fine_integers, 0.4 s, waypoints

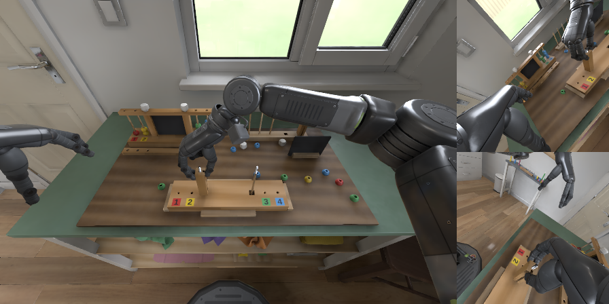R 411 74 144, -13 -1 -99, -5 100 0, 18, tips 14 30 124, 23 64 125, 6 64 125, -10 43 56, -22 42 51. L 355 334 222, 0 0 -100, -97 26 0, 96, tips 15 12 123, 21 -106 124, 4 -106 125, -13 -107 122, -28 -104 102. Base. Head 0 37. Camera 159 2 487, 69 0 -72, 0 -100 0
41108,7441,14442,809,-30049,85,1849,1432,3031,12403,2320,6399,12493,625,6361,12545,-1013,4346,5564,-2205,4211,5090,35519,33376,22248,-19159,24895,21,9600,1509,1198,12309,2108,-10567,12423,399,-10621,12529,-1253,-10687,12155,-2814,-10439,10221,0,0,0,-9,6472

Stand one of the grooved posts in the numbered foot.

41108,7441,13842,716,-30046,67,356,1541,4029,12103,2318,5899,12393,613,5854,12339,-1025,4374,5543,-2139,4119,5153,35624,33364,22178,-19203,24836,17,9600,1509,1197,12309,2108,-10567,12423,399,-10621,12529,-1253,-10687,12155,-2814,-10439,10221,34,27,-7,-90,6509
